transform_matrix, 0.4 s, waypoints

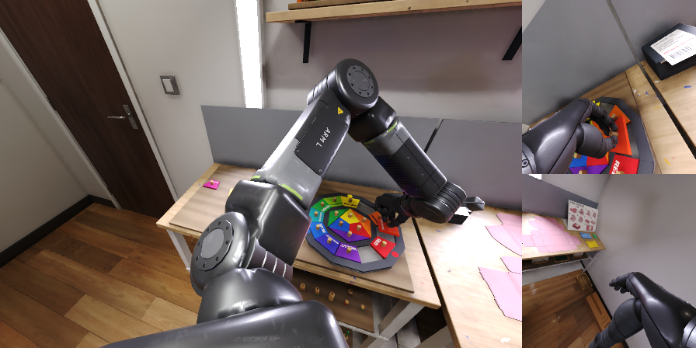R 315 -387 551, 0 0 -100, 100 0 0, 96, tips 15 -12 123, 21 106 124, 4 106 125, -13 107 122, -28 104 102. L 482 412 82, 1 2 -100, -26 -97 -2, 5, tips 15 -36 124, 24 -55 126, 6 -57 126, -10 -41 63, -21 -39 57. Base. Head 79 36. Camera 35 85 582, 12 80 -59, 98 -19 -5
right matrix: 0.000 1.000 0.003 0.315 1.000 0.000 0.000 -0.387 0.000 0.003 -1.000 0.551; gripper: 0.096; thumb: 0.015 -0.012 0.123; index: 0.021 0.106 0.124; middle: 0.004 0.106 0.125; ring: -0.013 0.107 0.122; little: -0.028 0.104 0.102
left matrix: 0.966 -0.259 0.007 0.482 -0.259 -0.966 0.023 0.412 0.001 -0.024 -1.000 0.082; gripper: 0.005; thumb: 0.015 -0.036 0.124; index: 0.024 -0.055 0.126; middle: 0.006 -0.057 0.126; ring: -0.010 -0.041 0.063; little: -0.021 -0.039 0.057
base: 0.000 0.000 0.000
head: 1.381 0.622

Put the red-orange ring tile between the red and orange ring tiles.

right matrix: 0.000 1.000 -0.001 0.314 1.000 0.000 0.001 -0.387 0.001 -0.001 -1.000 0.551
left matrix: 0.973 -0.231 0.010 0.488 -0.231 -0.973 0.016 0.404 0.006 -0.018 -1.000 0.068; gripper: 0.000; thumb: 0.015 -0.039 0.124; index: 0.023 -0.053 0.125; middle: 0.006 -0.055 0.125; little: -0.021 -0.039 0.058
